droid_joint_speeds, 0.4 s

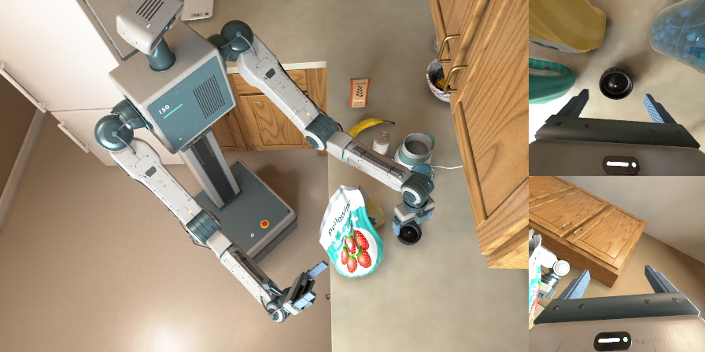R joints 42 -3 41 -37 82 -163, 762 -86 1173, 22 57 79, 38 -80 47, 101. L joints 56 5 45 6 -92 -21, 815 287 1000, 17 -5 -98, 31 95 0, 101. Torso joints 869. Camera 950 -231 2242, -44 21 -87, 66 74 -15

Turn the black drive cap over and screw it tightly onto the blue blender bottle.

[0.00, 0.00, 0.01, 0.00, 0.00, 0.00, 0.08, 0.05, -0.02, -0.42, -0.01, 0.37, -0.03, 0.08, 0.000]
